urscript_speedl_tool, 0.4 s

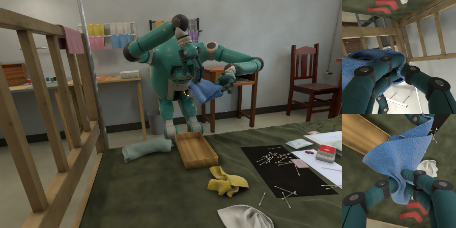R 94 134 835, 22 97 -13, 66 -25 -71, 3, tips 0 -10 144, 12 11 146, -12 10 146. L 213 191 853, -42 25 -87, 82 -29 -49, 0, tips 0 7 146, 12 -1 146, -12 -2 146. Base. Camera 597, -2 32 95, 100 6 0

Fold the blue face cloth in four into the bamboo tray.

speedl(in_tool([-0.013, -0.002, 0.019, -0.09, 0.06, 0.05]), a=5) # right
rq_move(255) # right
set_thumb([0.000, 0.000, 0.000]) # right
set_index([0.000, 0.000, 0.000]) # right
set_middle([0.000, 0.000, 0.000]) # right
speedl(in_tool([-0.011, 0.016, 0.000, 0.01, 0.30, 0.53]), a=5) # left
rq_move(255) # left
set_thumb([0.000, 0.000, 0.000]) # left
set_index([0.000, 0.000, 0.000]) # left
set_middle([0.000, 0.000, 0.000]) # left
set_base([0.000, 0.000, 0.000])
